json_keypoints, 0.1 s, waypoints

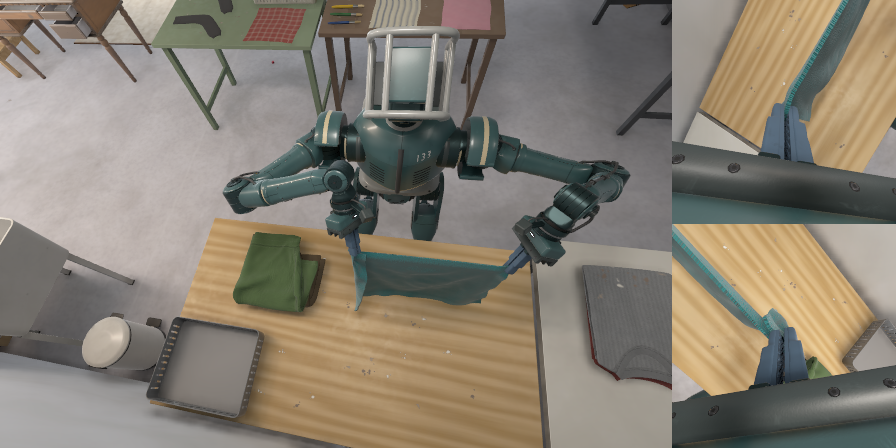R 395 -95 1211, 53 19 -82, 77 -51 38, 4. L 399 284 1215, 45 -35 -82, -89 -25 -38, 3. Base. Camera 705 -2 2035, -41 -17 -90, -15 98 -11
{"right": {"points": [330.8, -118.6, 1310.3, 385.7, -89.2, 1207.0, 404.0, -101.3, 1216.0]}, "left": {"points": [345.5, 325.5, 1313.4, 389.0, 280.7, 1210.4, 409.1, 286.3, 1218.9]}, "base": [0.0, 0.0, 0.000]}

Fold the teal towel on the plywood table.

{"right": {"points": [331.0, -119.5, 1310.8, 385.7, -90.3, 1207.5, 403.1, -101.8, 1215.9]}, "left": {"points": [346.5, 328.4, 1313.2, 390.4, 282.3, 1210.9, 408.3, 287.2, 1218.3]}, "base": [0.0, 0.4, 0.000]}
